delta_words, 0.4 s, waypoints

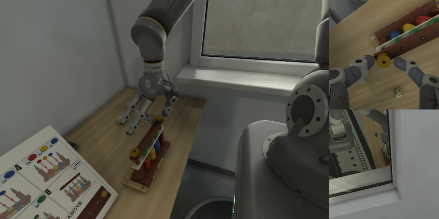R -39 336 429, 0 100 0, -82 0 -57, 35, tips 0 -30 176, 30 124 157, 0 28 178, -30 124 157. Base. Camera 511, -3 59 81, 100 5 0

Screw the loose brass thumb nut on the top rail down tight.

R right 1 ccw 50 open 1t500500500i500499501m500500500r500499501 B500500500
